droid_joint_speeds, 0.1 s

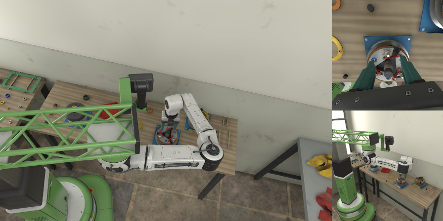R joints 12 88 -101 113 -96 83 21, 609 261 100, 0 -5 -100, 98 -17 1, 57. Torso joints 421. Base. Camera 373 -378 1313, 16 52 -84, 98 -15 10

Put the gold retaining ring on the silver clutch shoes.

[-0.45, -0.04, 0.06, 0.24, -0.05, 0.00, 0.52, 0.39, 0.000, 0.000, 0.000, 0.00]
